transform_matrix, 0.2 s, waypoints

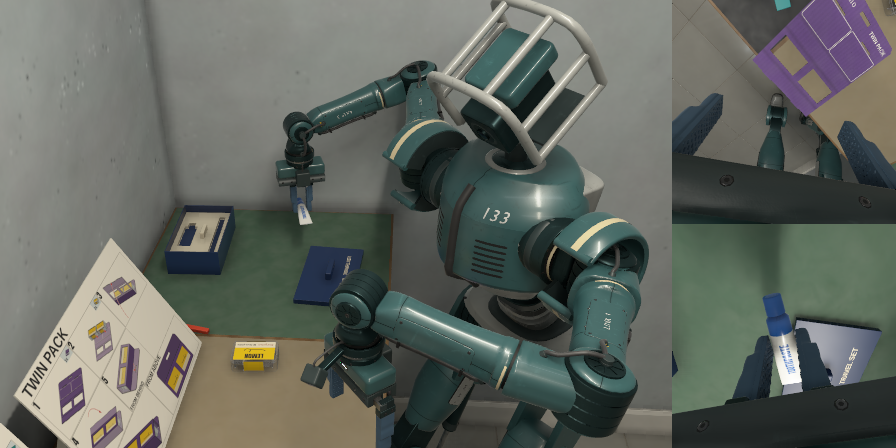R 139 -571 119, 0 0 -100, -94 33 0, 23. L 467 178 258, 0 0 -100, 0 -100 0, 110. Base. Camera 883 809 1061, -44 -72 -54, -85 53 -2
right matrix: -0.333 -0.943 0.001 0.139 -0.943 0.333 -0.001 -0.571 0.001 -0.002 -1.000 0.119; gripper: 0.023
left matrix: 1.000 0.002 0.000 0.467 0.002 -1.000 -0.001 0.178 0.000 0.001 -1.000 0.258; gripper: 0.110
base: 0.000 0.000 0.000

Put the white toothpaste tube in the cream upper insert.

right matrix: -0.358 -0.934 0.001 0.168 -0.934 0.358 -0.001 -0.590 0.001 -0.002 -1.000 0.119; gripper: 0.000
left matrix: 1.000 0.002 0.000 0.467 0.002 -1.000 -0.001 0.178 0.000 0.001 -1.000 0.257
